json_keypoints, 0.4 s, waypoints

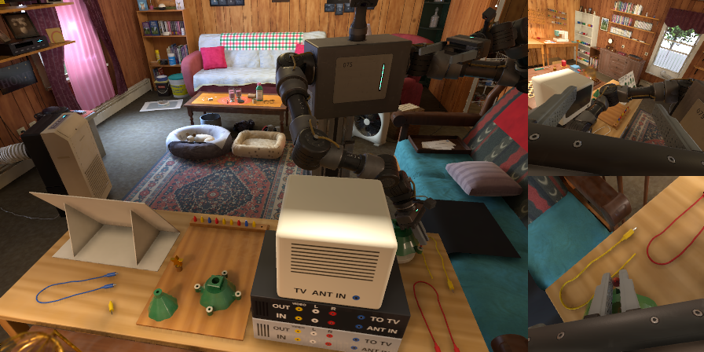R 581 63 864, 45 38 -81, 65 -76 0, 12. L 382 98 1391, 12 -98 -14, -99 -12 0, 110. Camera 1217 -547 1600, -83 13 -54, 17 98 -3
{"right": {"points": [527.9, 17.4, 960.7, 571.2, 75.4, 863.6, 591.8, 51.4, 863.7]}, "left": {"points": [367.3, 216.4, 1407.7, 317.2, 90.5, 1391.2, 446.2, 106.2, 1391.7]}}

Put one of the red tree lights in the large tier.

{"right": {"points": [528.0, 17.0, 946.7, 572.5, 73.6, 849.7, 590.7, 52.5, 849.7]}, "left": {"points": [367.1, 216.1, 1407.7, 317.2, 90.2, 1391.2, 446.2, 106.1, 1391.7]}}
